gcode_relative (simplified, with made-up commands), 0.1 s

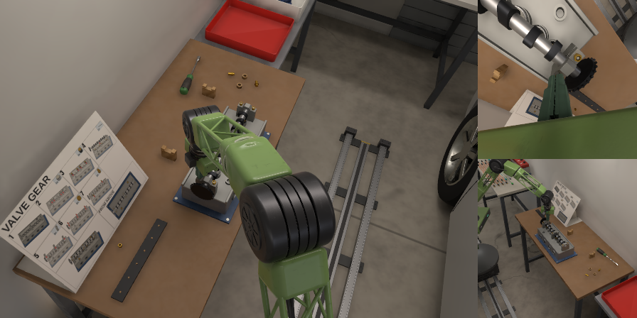R 872 -166 148, 0 0 -100, -100 -1 0, 0. Base. Camera 287 197 1205, 45 -38 -81, -53 -84 11

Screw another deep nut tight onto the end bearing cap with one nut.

G91 G1 X0.0 Y0.0 Z0.0 A0.0 B0.0 C8.9 S0.5
